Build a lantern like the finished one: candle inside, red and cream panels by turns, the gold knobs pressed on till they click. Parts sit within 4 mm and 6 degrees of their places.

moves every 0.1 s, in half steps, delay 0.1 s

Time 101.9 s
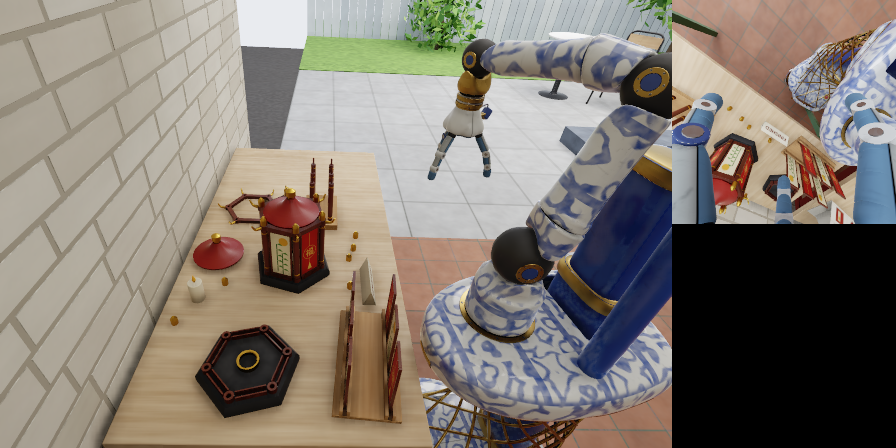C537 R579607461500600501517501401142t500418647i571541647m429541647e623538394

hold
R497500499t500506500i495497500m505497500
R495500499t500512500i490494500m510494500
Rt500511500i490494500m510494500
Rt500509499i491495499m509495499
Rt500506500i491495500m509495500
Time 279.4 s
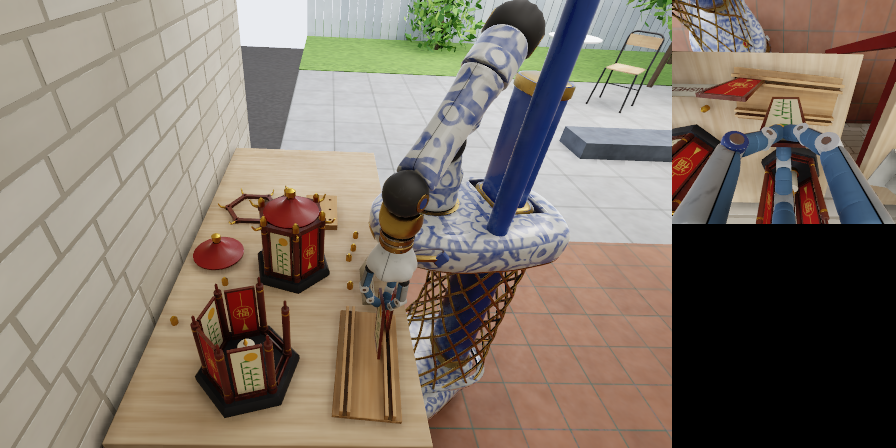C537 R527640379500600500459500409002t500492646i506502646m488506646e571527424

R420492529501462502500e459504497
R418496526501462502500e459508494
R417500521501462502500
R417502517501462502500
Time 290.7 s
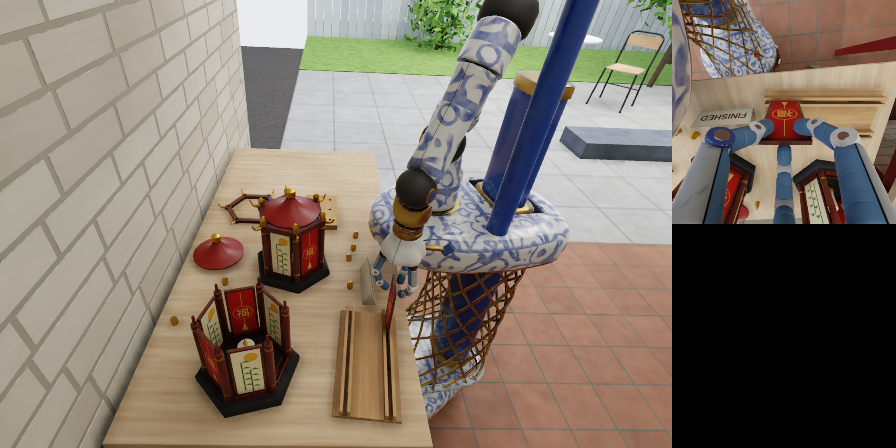C537 R541650397500600500444500417028t500478647i519511647m481511647e574522432

hold
Rt500503500i497499500m503498500
Rt500505500i495498500m504497500
Rt500505500i495498500m504497500
Rt500505500i495497500m505497500
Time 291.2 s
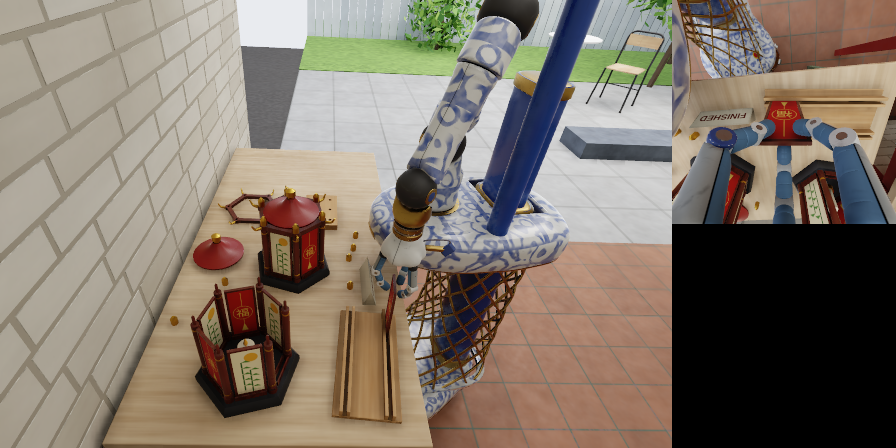C537 R541650397500600500444500417021t500482647i516509647m484509647e574522432

Rt500505500i495497500m505497500
Rt500505500i495497500m505497500
Rt500505500i495497500m505497500
Rt500501499i495497499m501500499
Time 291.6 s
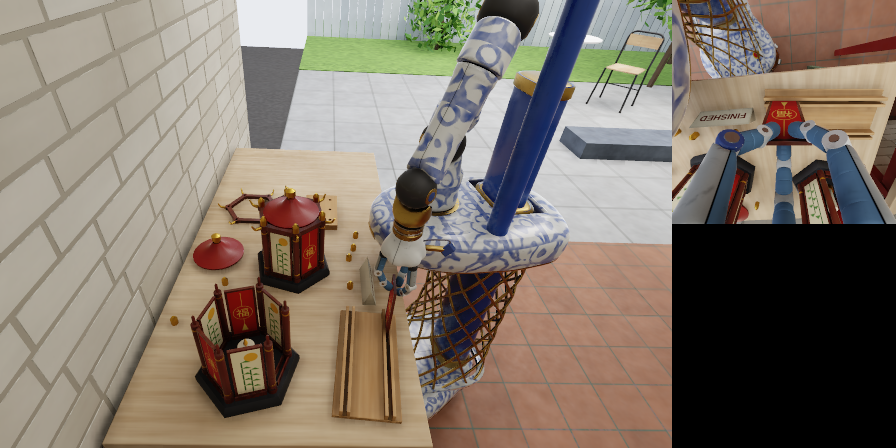C537 R541650397500600500444500417011t500487647i512507647m488507647e574522432

Rt500500499i494497499
Ri494497499
Rt500503499i496499498m506497498
Rt500507498i492496495m511494495
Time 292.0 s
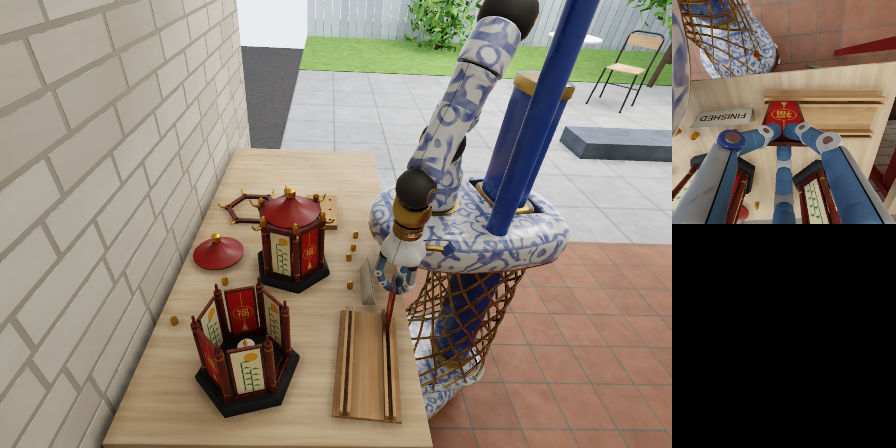C537 R541650397500600500444500417008t500488646i508504647m487507647e574522432

Rt500510495i488494491m516491491
Rt500510495i487494491m516491491
R500496500i487495492m516491491
R500486500
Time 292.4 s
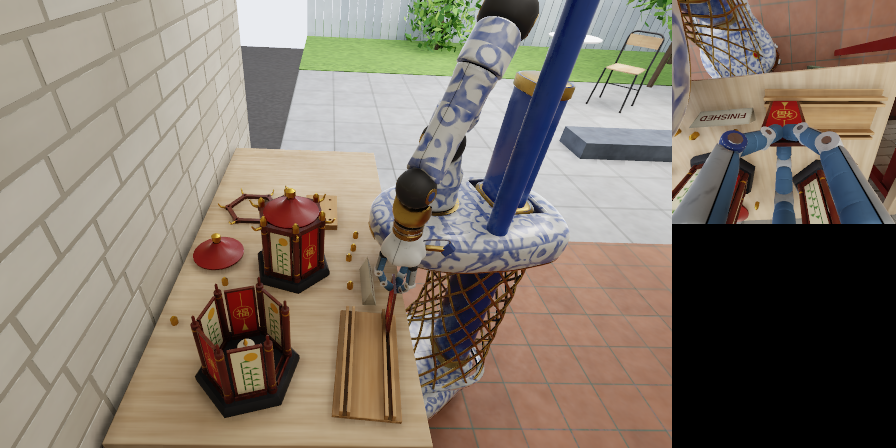C537 R541650397500600500444500417003t500491645i506501645m489506647e574522432

R500476500
R500466500
R500464500
R501476502
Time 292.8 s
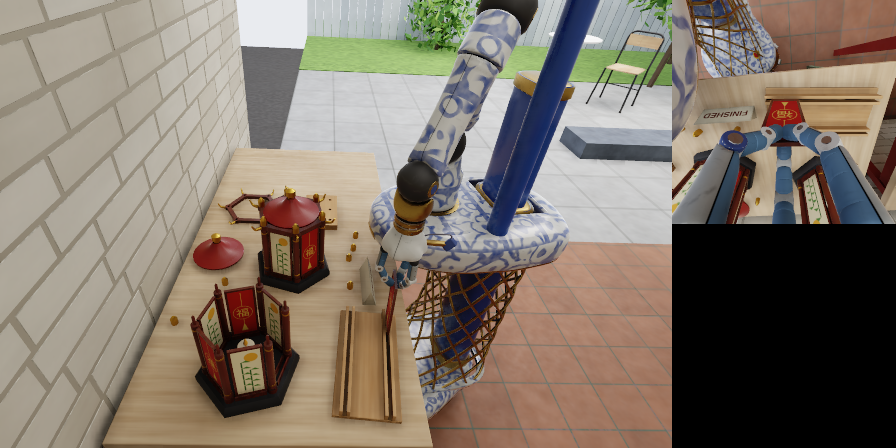C537 R541645397500600500444500417002t500491645i506501645m489506647e575519438

hold
hold
hold
R490496494i488497493m515490491
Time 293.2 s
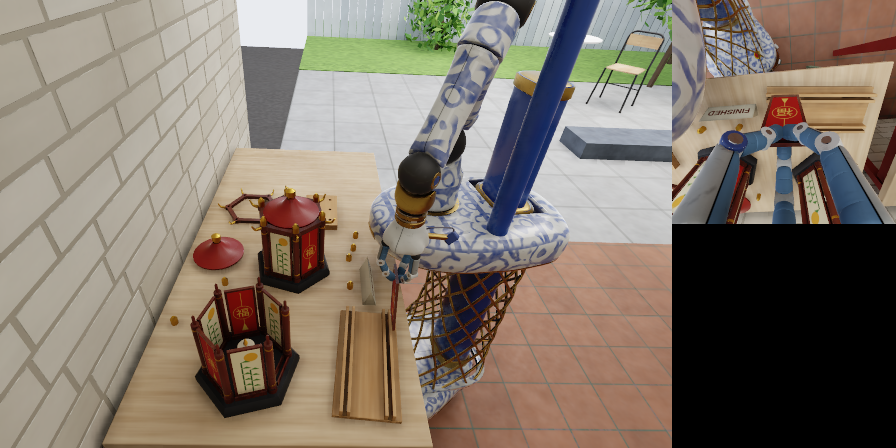C537 R541643397500600500444500417002t500491645i506501645m489506647e575519439

R477492486501502502500
R459488471501504502500
R441486460501506502500e496520458
R425488449500508504500e492528444
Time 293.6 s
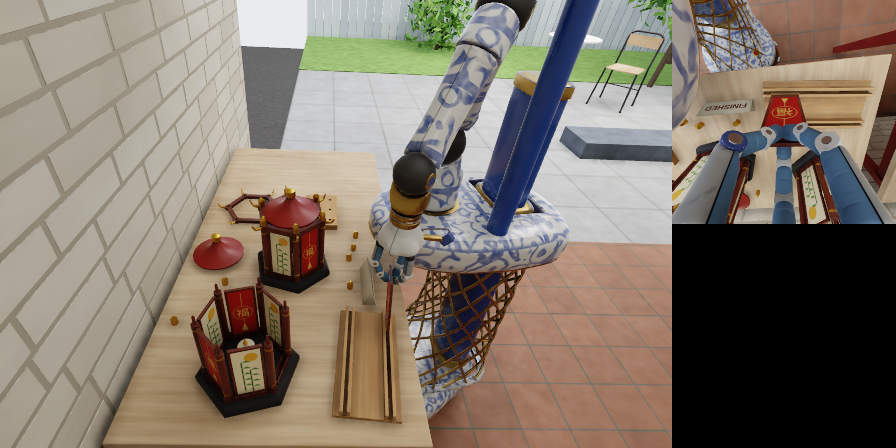C537 R536641394500600500443500418002t500491645i506502645m489506647e574520436

R418492444500510504500e485534439
R415494443500510504500e475538438
R413496444500510504500e471540440
R413496444499512505500e465542442
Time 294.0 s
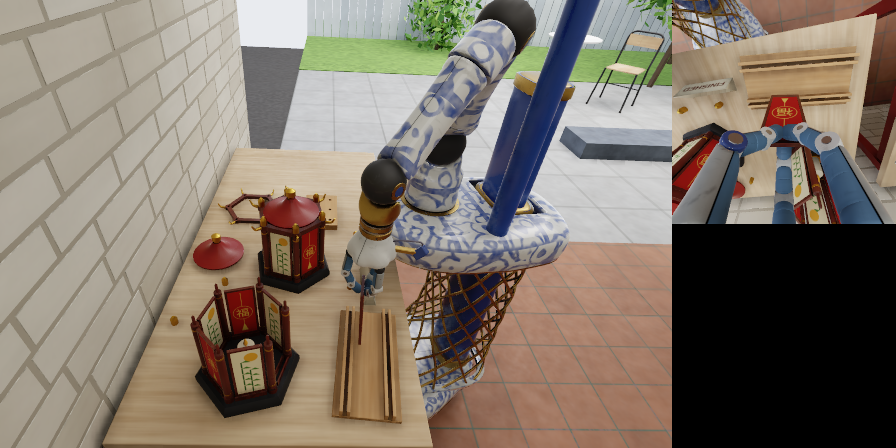C537 R519639383498600502438500422002t500491645i506502645m489506647e571527423

R412498445499512505500e461546446
R413500447499510505500e457550451
R415502448499508505500i488498494m516490490e455552455
R426502453499508505500
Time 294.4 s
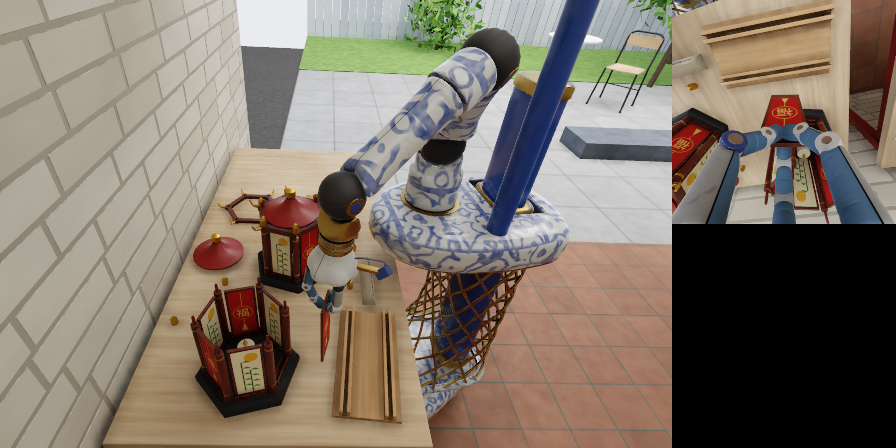C537 R498639370495600502431498428002t500491645i506502645m489506647e560540409

R439502464
R458504476
R473504486
hold
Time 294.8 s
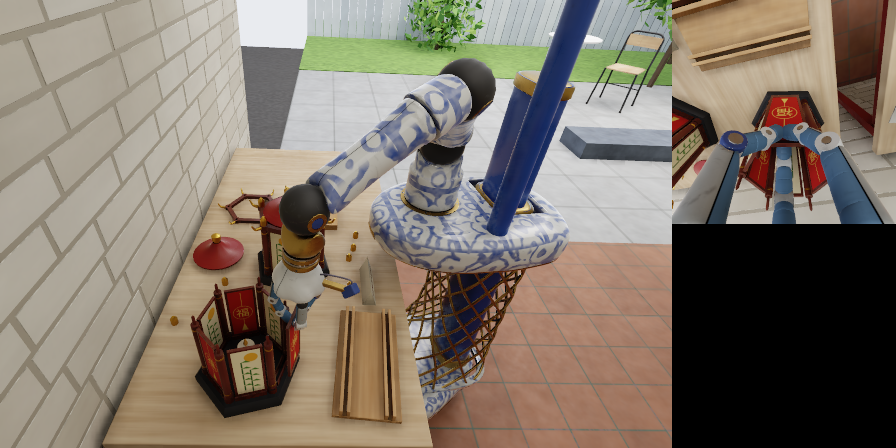C537 R487640363493600503429497430002t500491645i506502646m489506647e553547405

hold
R500498500
hold
R500500500500502500500
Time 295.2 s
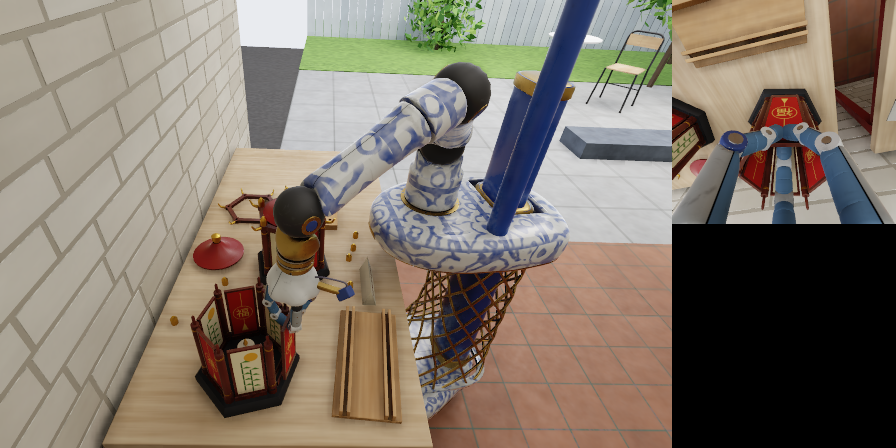C537 R486640363493600502429496430002t500491645i506502646m489506647e553547405

hold
hold
hold
R485504506i487499494m516489490
R471510510
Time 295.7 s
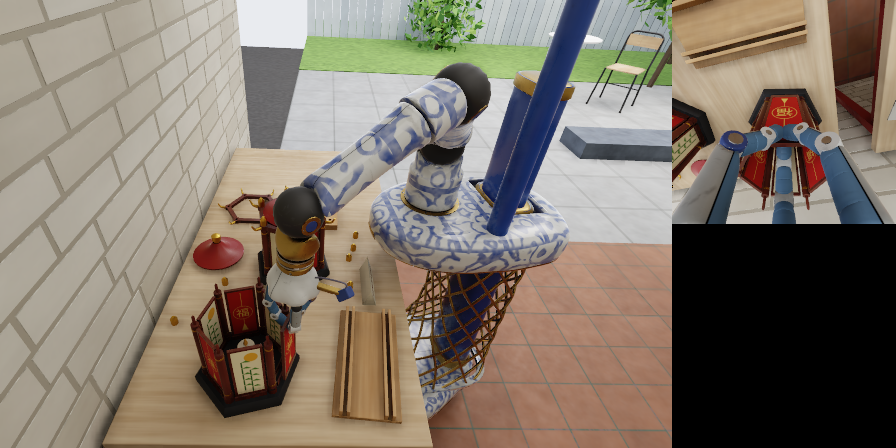C537 R486640363493600502428496430002t500491645i506502646m489506647e552548405

R473514509
R485514506500502500500
R495508503
R498504501
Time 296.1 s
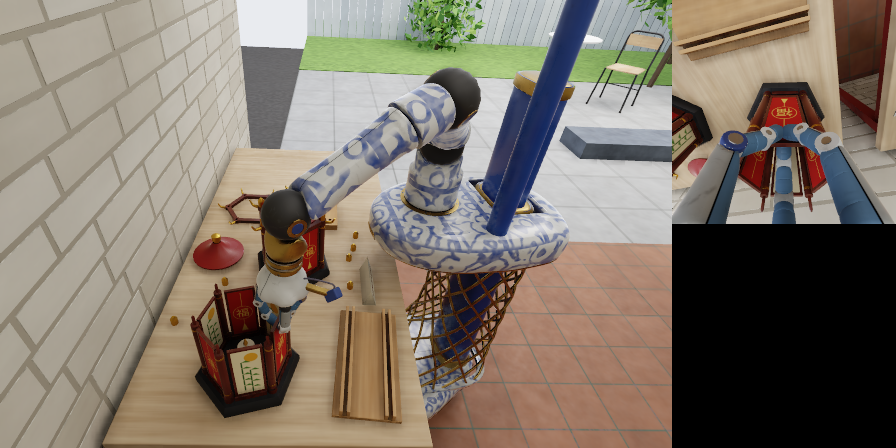C537 R481643364493600502428497431002t500491645i506502646m489506647e549549404

R500506500
R500514500
R500518500
R501520502500498500500
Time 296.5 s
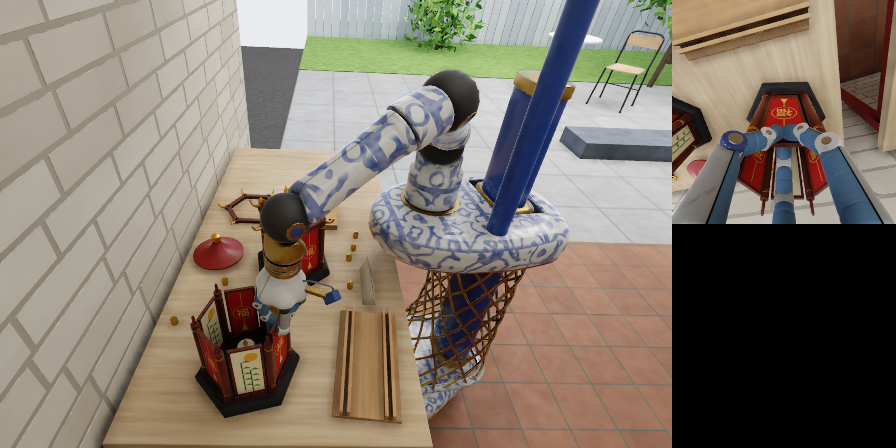C537 R481644364493600502428496431002t500492645i506502646m489506647e548550404

R500516500500490500500
R501508502502482499500t500507497m518490489
R499504503502486499500t500508496i488494492m516491491
hold
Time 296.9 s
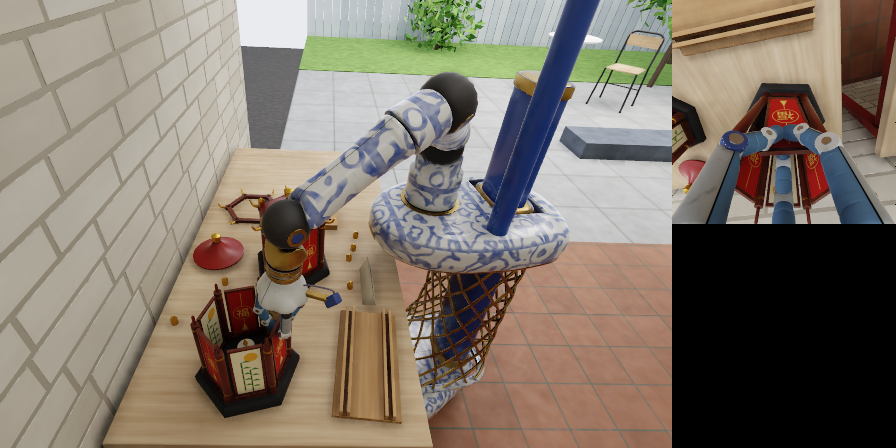C537 R481647364493600502434497425002t500492645i506503646m489506647e548551404

hold
hold
hold
R501490502
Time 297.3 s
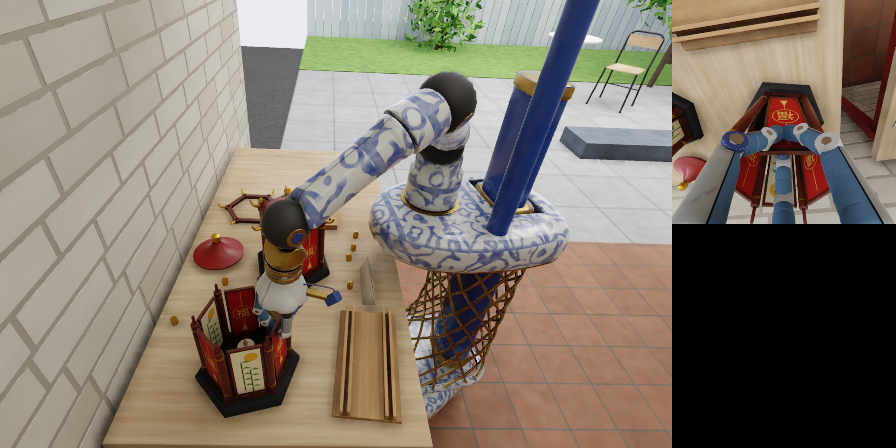C537 R481647365493600502434497425002t500492645i506502645m488506647e548551404

R503476501
R508468498e512488505
R515470494e518488503
R522478489e520488502
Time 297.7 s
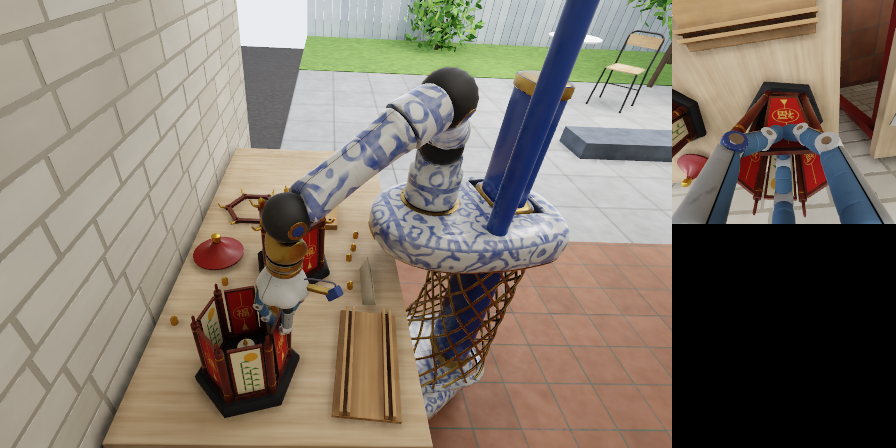C537 R482642364493600502434497425002t500492645i506502645m488506647e550548405

R523488491e517492501
R516496495
hold
hold
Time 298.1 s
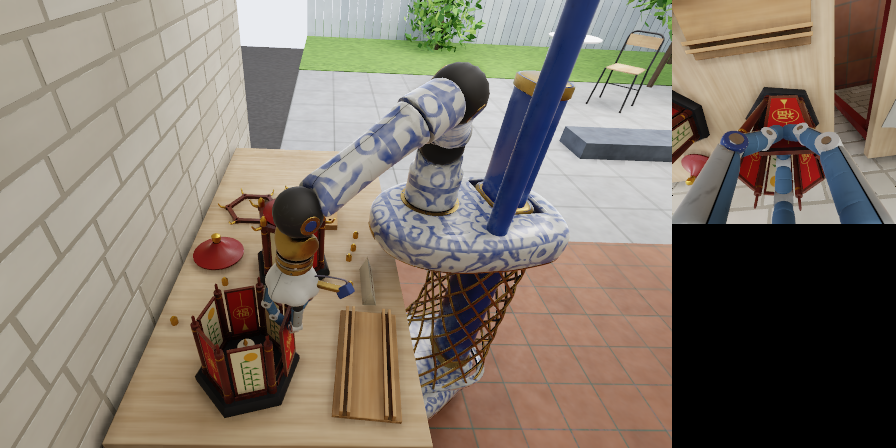C537 R486640363493600502434497425002t500492645i506502645m488506647e552547405

hold
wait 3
R485510509495506503500
R473520516490512503500
R474526515492510502500
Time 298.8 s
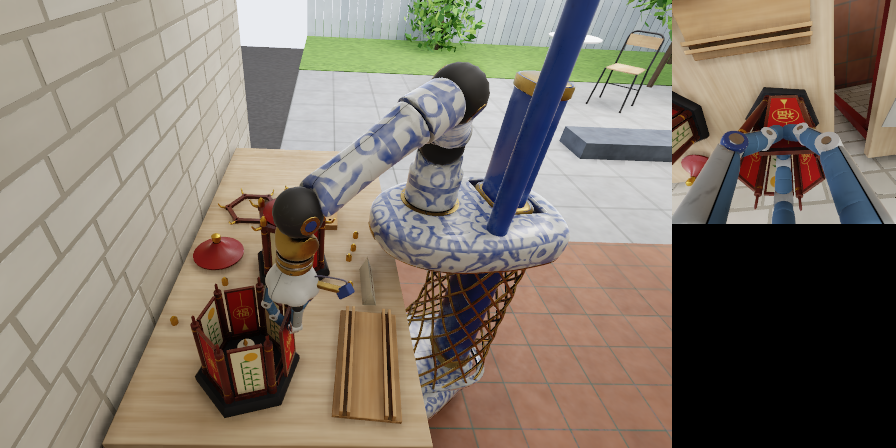C537 R485641363492600501433496426002t500492645i506502645m488506647e552547405

R485526509497506502500
hold
R498506501498502501500
R500508500
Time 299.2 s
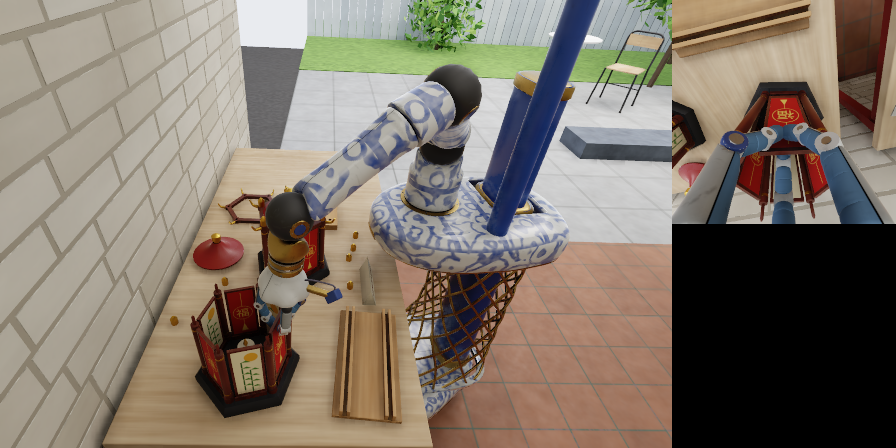C537 R481646365491600498429492430002t500492645i506502645m488506647e549548405

R500514500
R500516500
R501516502500498500500
R501512502500490500500
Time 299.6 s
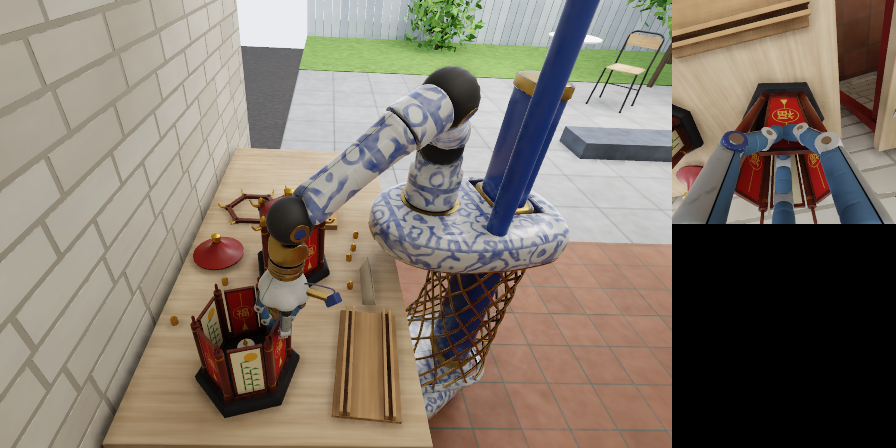C537 R481649365491600497429492430002t500492645i506502645m488506647e549549404

R500506500500482500500
R500502500500486500500
hold
R500500500
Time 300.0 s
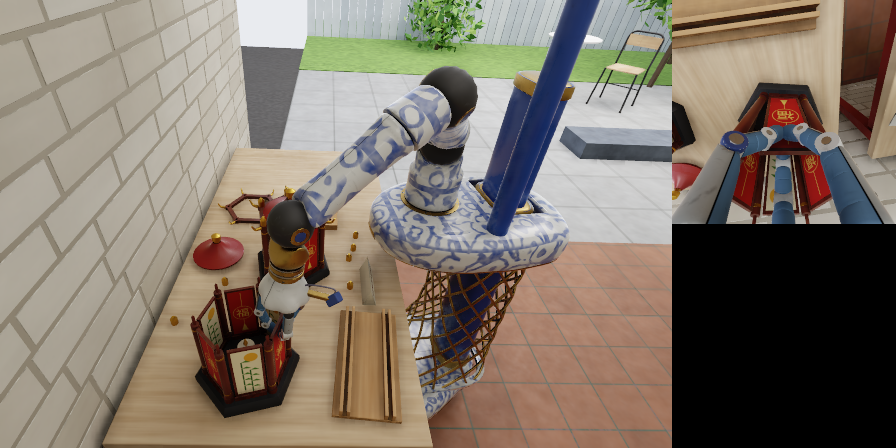C537 R481650365491600497436491424002t500492645i506502645m488505647e548549405

hold
Rt500507496m516492491
Rt500503497i494498495m511495493
Rt500494500i504504499m501501497
Rt500488501i512508501m495505499
Rt500487502i513509502m494505500
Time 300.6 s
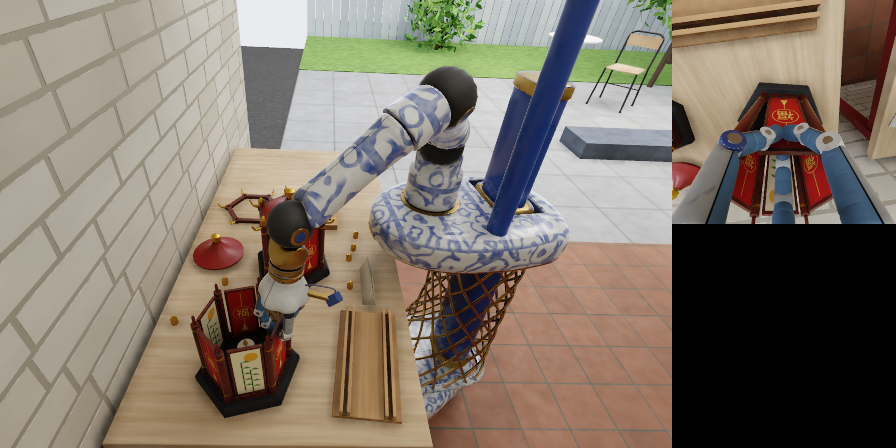C537 R481650365491600497435492424004t500491644i507502644m488506647e548549405

Rt500491502m494504501
Rt500497501i504503501m497502501
hold
Rt500501500
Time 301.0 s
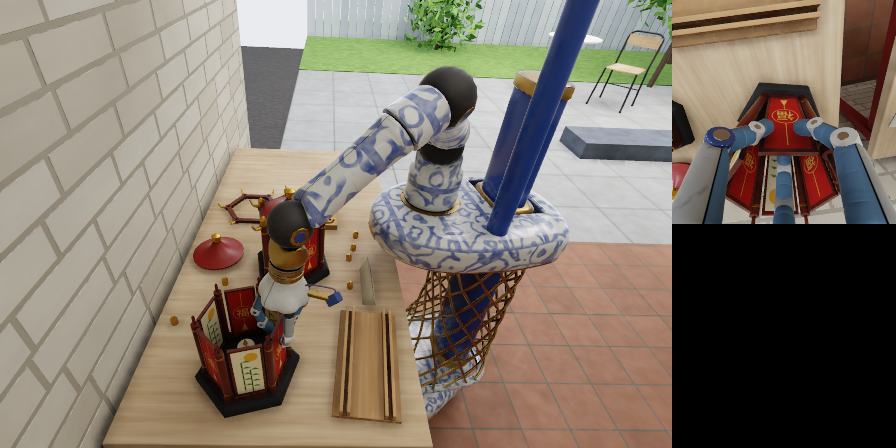C537 R481650365491600497436492424027t500478647i519511646m482511647e548549405

hold
hold
hold
hold
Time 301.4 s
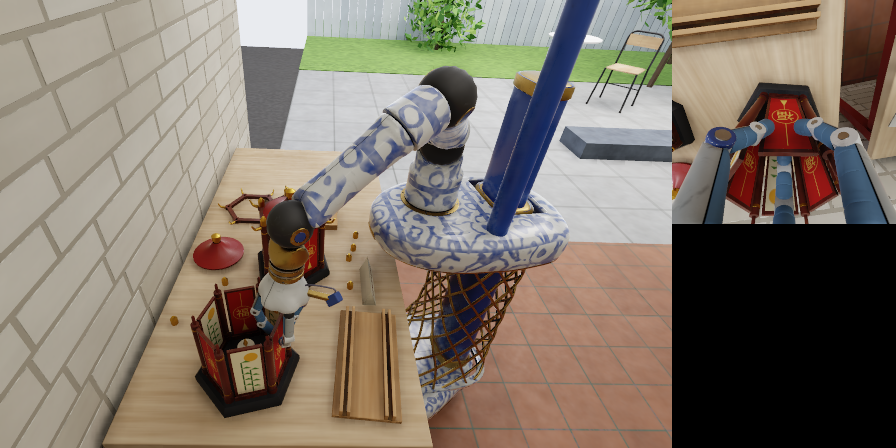C537 R481650365491600497436492424027t500479647i519511647m482511647e548549405

hold
R500494500
R500484500
R500470500
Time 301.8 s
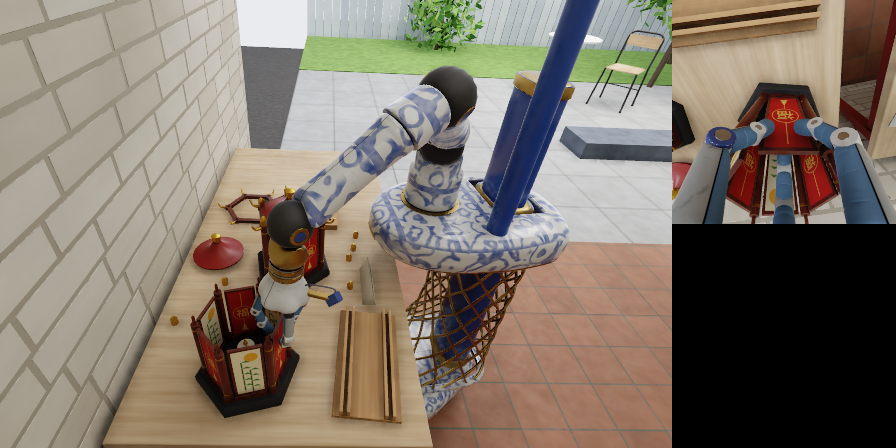C537 R481649365491600497436492424027t500479647i519511647m482511647e548548405

R501458502
R503456505502502499500e512484509
R504460511501506497500e511486507
R509464523500512493500
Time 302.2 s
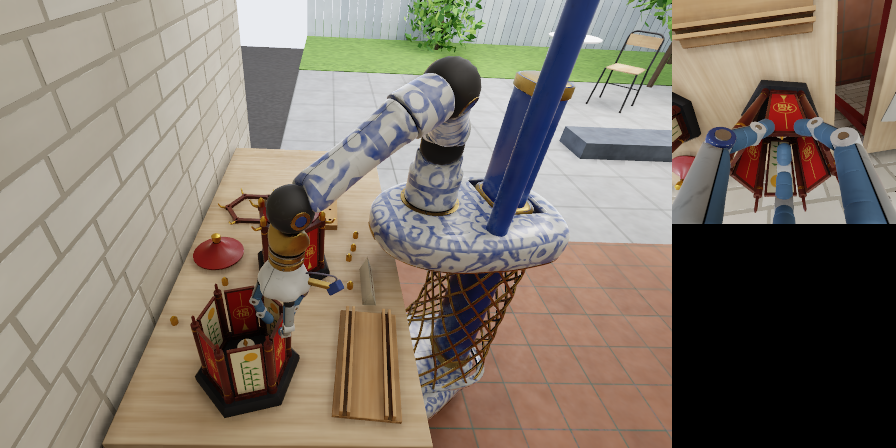C537 R481642366491600497435492424027t500479647i519511647m482511647e549545407

R514466538501516490500
R510474552503518489500
R503484556503518489500
R499494545503514493500
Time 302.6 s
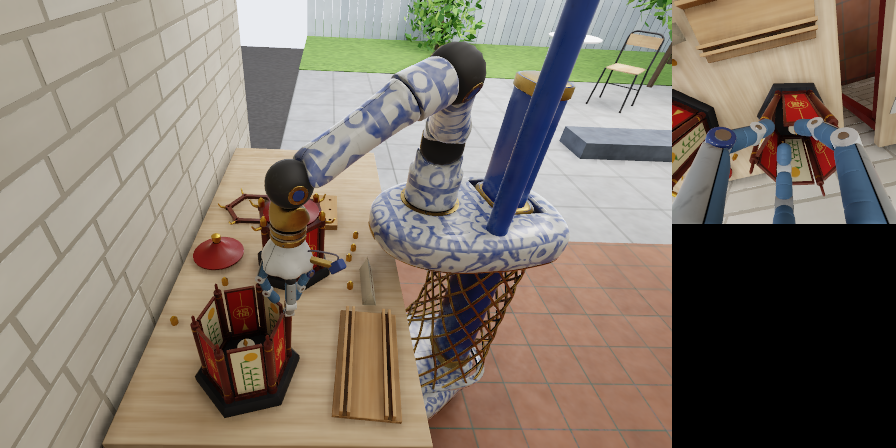C537 R483635375498600498426497433027t500479647i519511647m482511647e550539412

R499500529
R500502512
hold
hold
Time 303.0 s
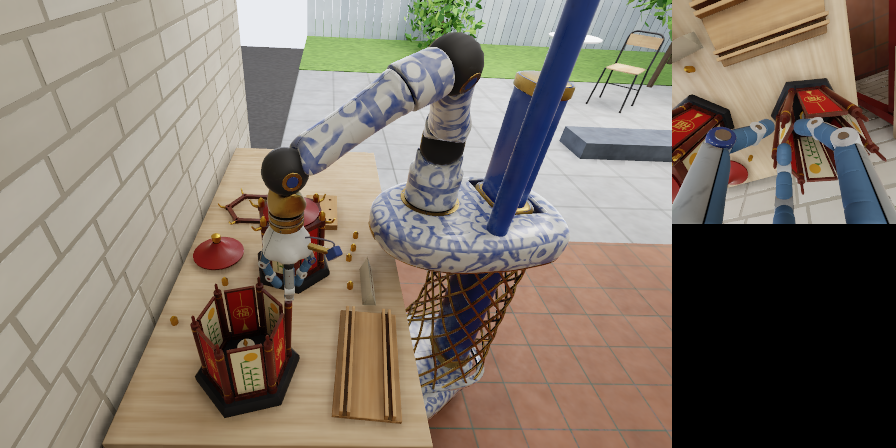C537 R483634380499600500423499436027t500479647i519511647m482511647e550538414

hold
hold
R500500500499500498500
hold
hold
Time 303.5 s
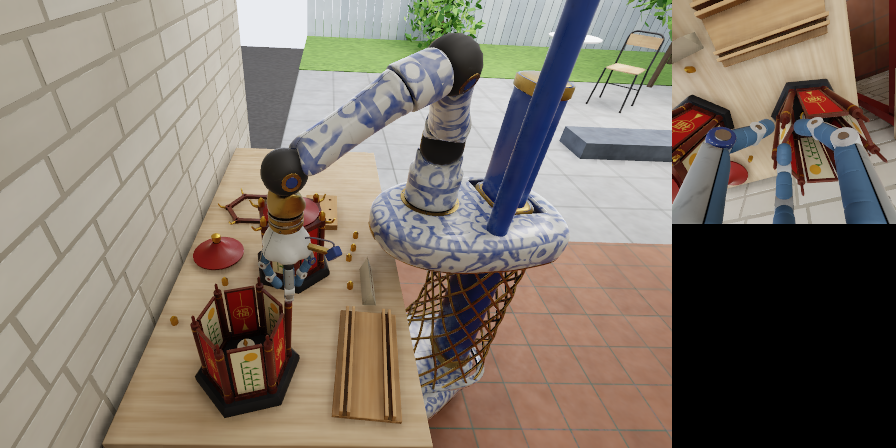C537 R483635380500600499423500436027t500479647i519511647m482511647e550538414

hold
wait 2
R499514503501500502500
R499530503
R498536501
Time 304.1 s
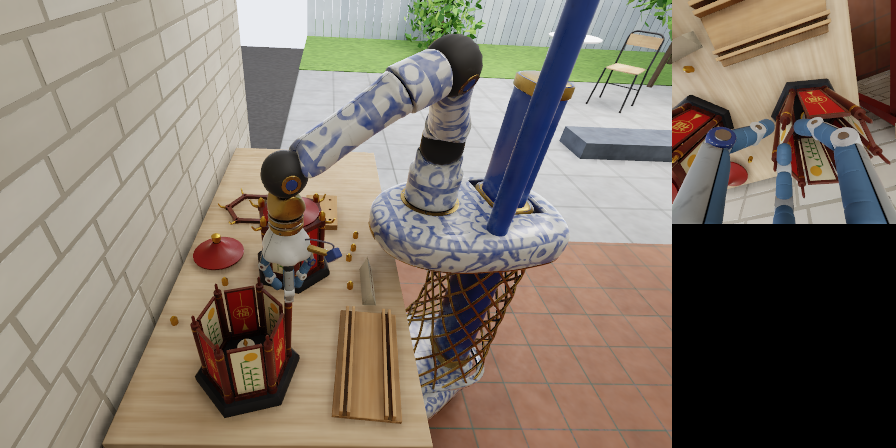C537 R483638380500600500423500436027t500479647i519511647m482511647e549539413

R498530501
R500516500
R500504500500502500500
hold
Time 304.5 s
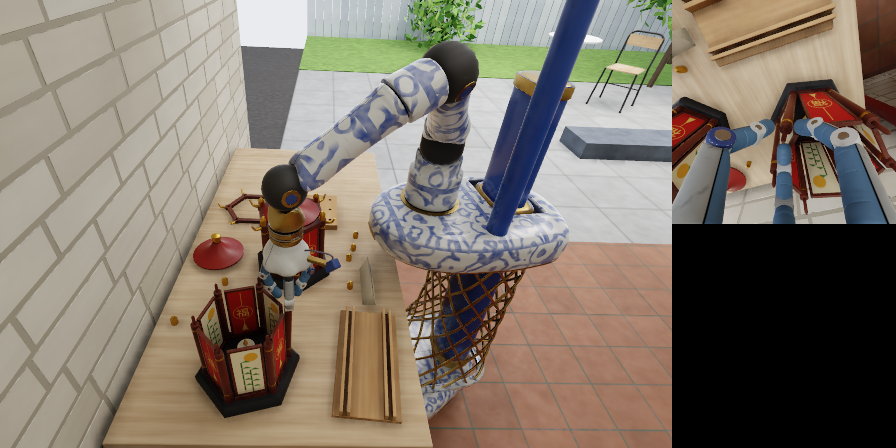C537 R483642380500600500423500436027t500479647i519511647m482511647e548541411

R500500500500500500500
Rt500503500i498499500m503498500
Rt500506500i496497500m505497500
Rm505497500
Rt500506500i496497500m505497500
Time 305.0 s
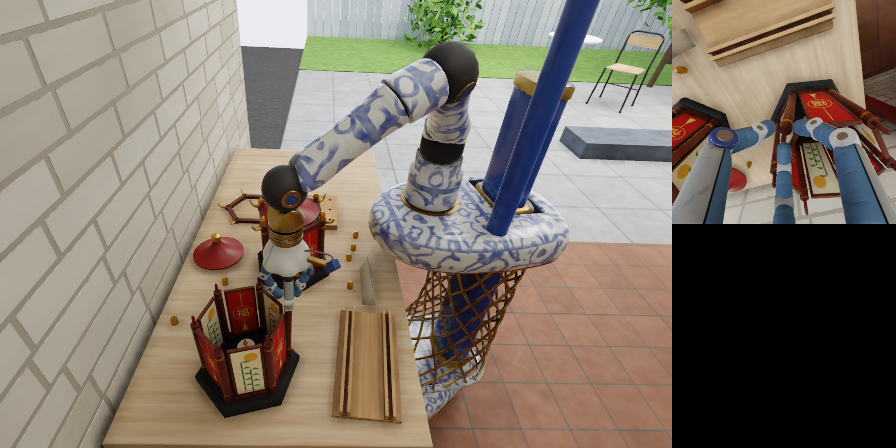C537 R483642380500600500423500436020t500483647i516509647m485509647e548541411

Rt500506500i496498500m505497500
Rt500505500i496498500m505497500
Rt500506500i495498500m505497500
Rt500506500i495497500m506497499
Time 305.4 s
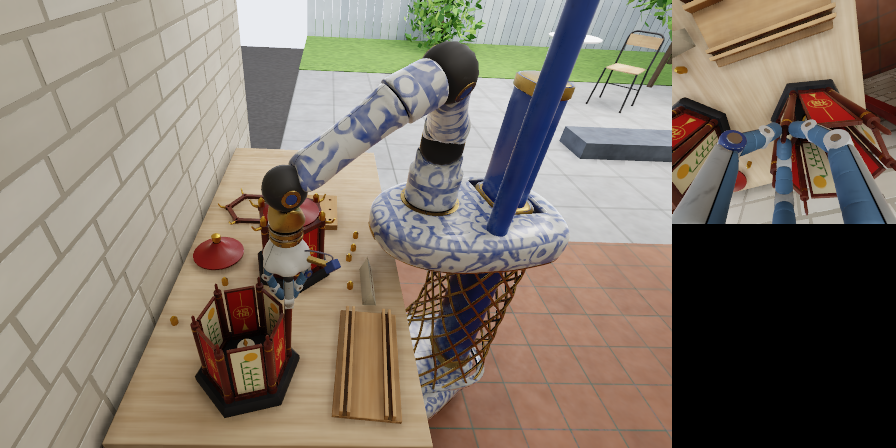C537 R483642380500600500423500436008t500490647i512507647m490506647e548541411

Rt500506500i495497500m506496499
Rt500502498i497498498m504498498
Rt500505496i493495495m508495495
Rt500508494i488493492m512493492
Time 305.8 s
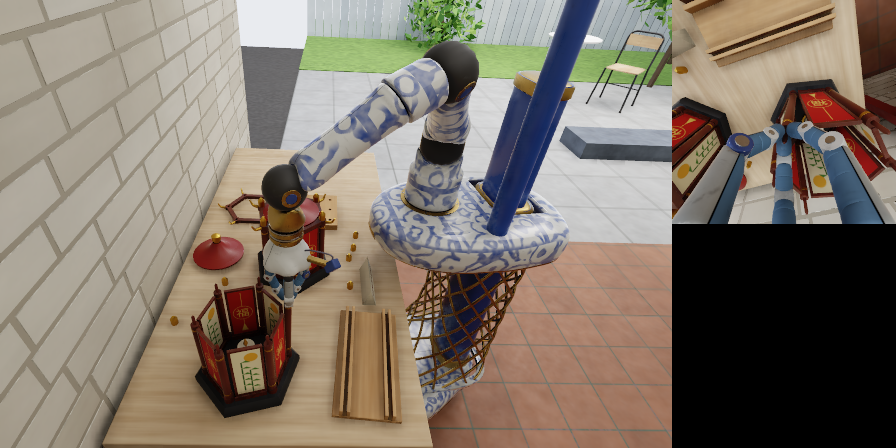C537 R483642380500600500423500436003t500492647i511506648m492504648e548541411

Rt500509495
hold
hold
R501498497m511495493
R500498493502500499500
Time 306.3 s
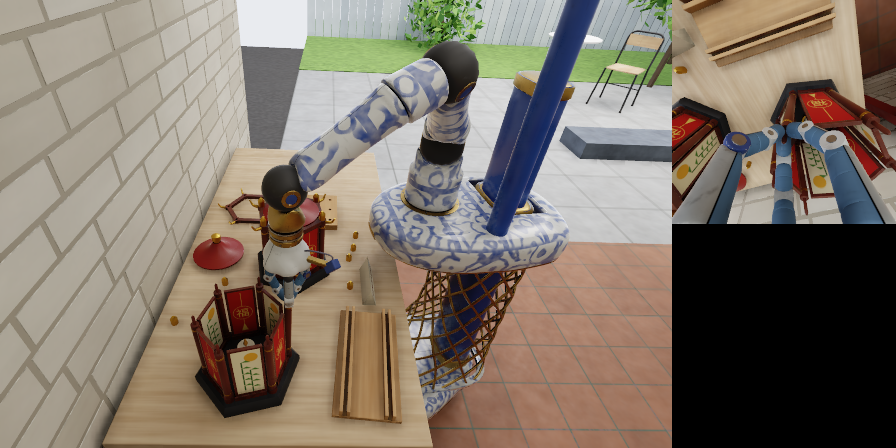C537 R483642380500600500423499436002t500492646i511506647m493504647e548541411

R498498489
R498500485
R497500483
R498498485t500507496i489494493m510495494
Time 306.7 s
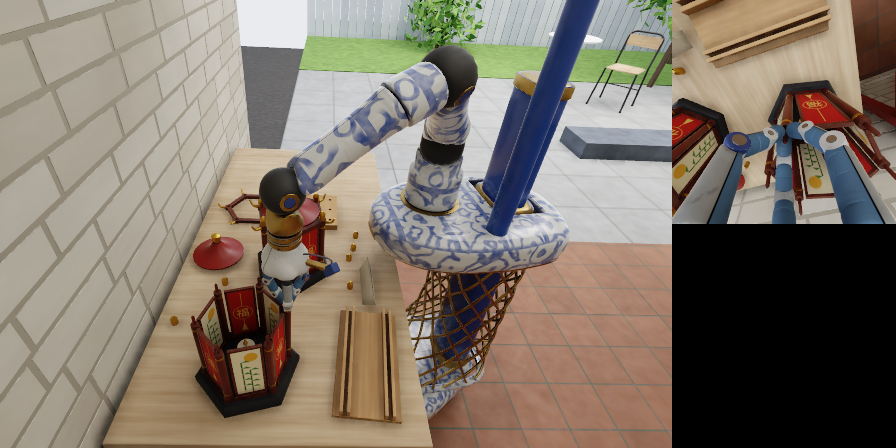C537 R483642377500600501423500436002t500493646i511506647m493504647e548543410

R497498488t500505498i490495495m507496496
R499500491
R500500496i492496496
Rt500506497m508497496
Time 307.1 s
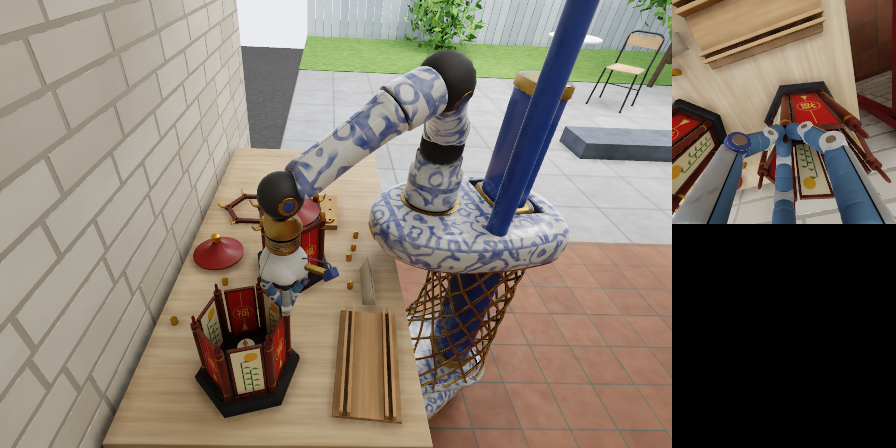C537 R482642375500600501423500436001t500493647i509505647m493504647e547544409

hold
hold
Rt500503499i496498498m504498498
Rt500499500i499500500m500499500
Ri501500500m499500500
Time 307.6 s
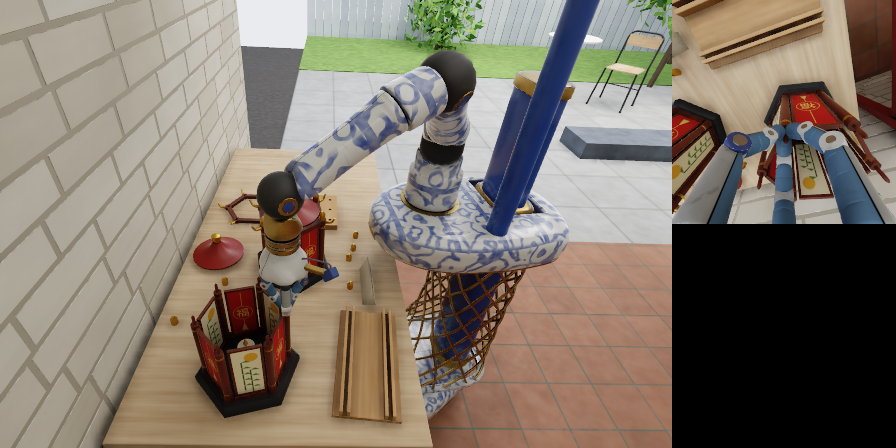C537 R482642375500600501423500436002t500493647i510505647m493504647e547544409

Rt500498500i501501500m499501500
Rt500498499i502501499m498501499
Rt500497500i502501500m498502500
Rt500491500i507504500m493504500
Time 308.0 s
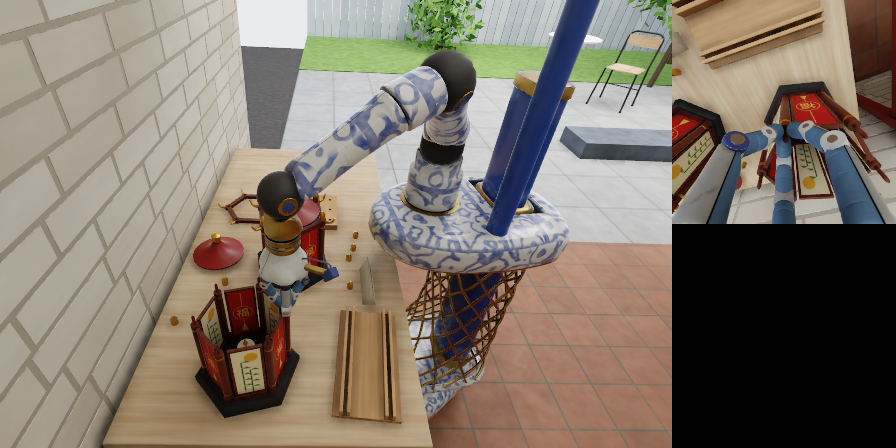C537 R482642375500600500423500436006t500490646i511506646m491505647e547544409

Rt500490500i508505500m491505500
Rt500492500i505503500
hold
hold
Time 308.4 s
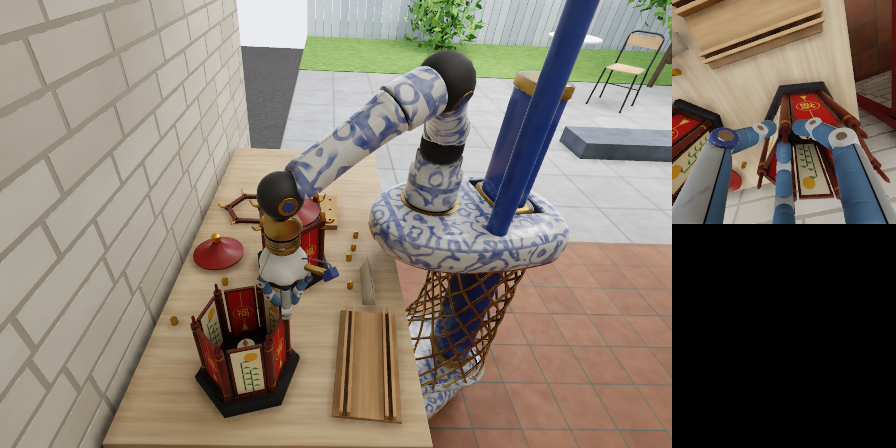C537 R482642375500600500423500436023t500480647i518510647m484509647e547544409

hold
hold
hold
hold
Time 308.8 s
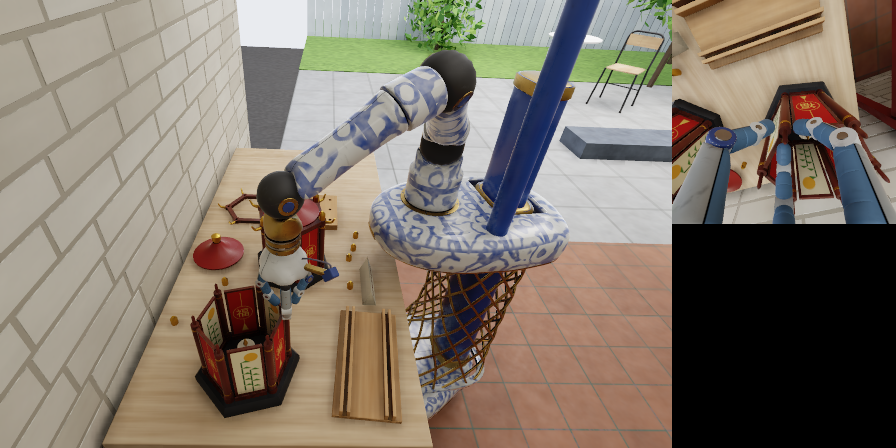C537 R482642375500600500423500436026t500479647i518510647m482510647e547544409

R500490500
R500480500e507496500
R500462500
R500452500
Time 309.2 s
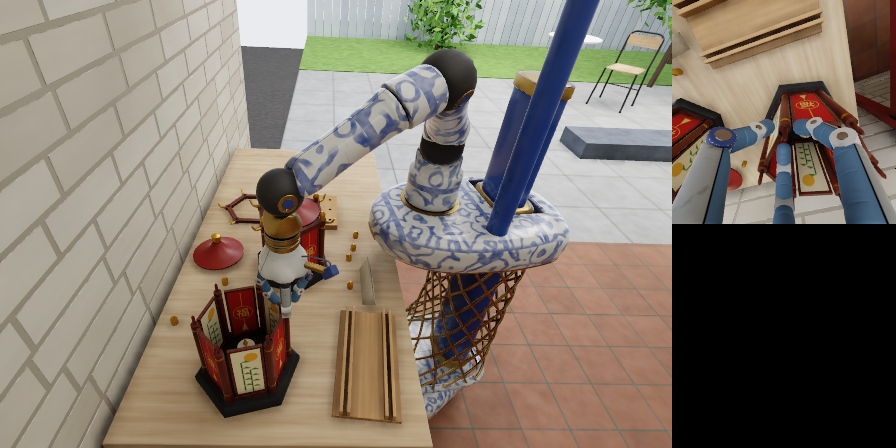C537 R482639375500600501423500436026t500479647i518510647m482510647e549543410

R501454502
R500468500
R500482500
hold
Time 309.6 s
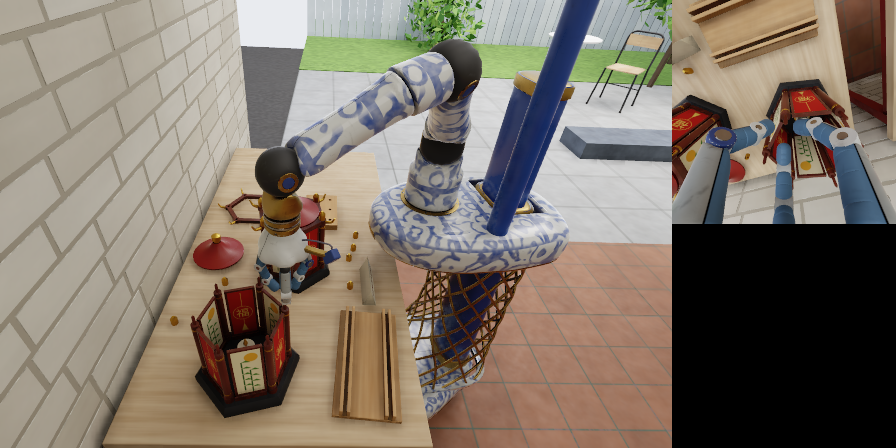C537 R482630375500600500423500436026t500479647i518510647m482510647e549540412

hold
R500500500
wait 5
Rt500495501i504503501m496503501
Rt500473505i523514505m477514505
